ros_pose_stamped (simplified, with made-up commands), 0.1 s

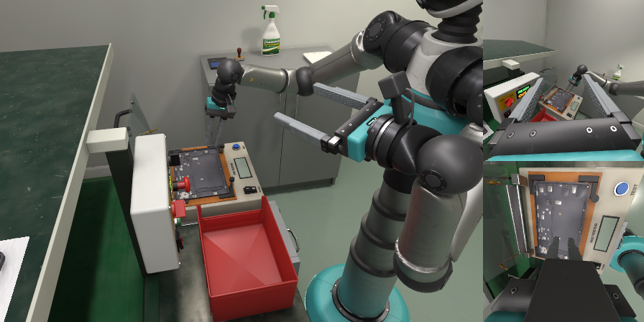R 452 -306 162, 27 0 -96, -96 1 -27, 18. L 346 105 489, 45 -89 -7, -85 -45 27, 80. Camera 540 563 745, -16 -78 -60, -98 21 0
right_pose: {position: {x: 0.4524, y: -0.3059, z: 0.1618}, orientation: {x: -0.697, y: 0.704, z: -0.095, w: 0.098}}
right_gripper: {position: 0.0180}
left_pose: {position: {x: 0.3457, y: 0.1047, z: 0.4886}, orientation: {x: 0.669, y: -0.295, z: 0.527, w: 0.433}}
left_gripper: {position: 0.0800}

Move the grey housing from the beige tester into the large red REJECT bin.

right_pose: {position: {x: 0.4353, y: -0.3068, z: 0.1155}, orientation: {x: -0.702, y: 0.709, z: -0.050, w: 0.053}}
left_pose: {position: {x: 0.3457, y: 0.1046, z: 0.4885}, orientation: {x: 0.669, y: -0.295, z: 0.527, w: 0.432}}
